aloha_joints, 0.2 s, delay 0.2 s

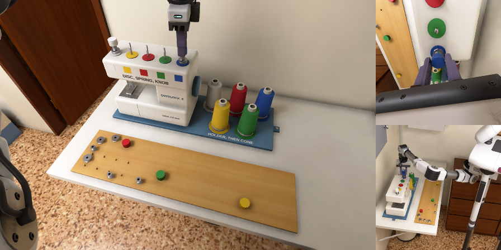R joints -60 109 90 91 -109 -90 -150, 766 115 282, 0 0 -100, 88 47 0, 28. Torso joints 656. Base. Camera 324 -201 588, 54 37 -76, 55 -83 -1
[-1.041, 1.911, 1.571, 1.595, -1.908, -1.565, -2.614, 0.26, 0.656, 0.000, 0.000, 0.000]

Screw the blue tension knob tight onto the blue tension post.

[-1.041, 1.909, 1.572, 1.597, -1.907, -1.565, -2.615, 0.16, 0.656, 0.000, 0.000, 0.000]
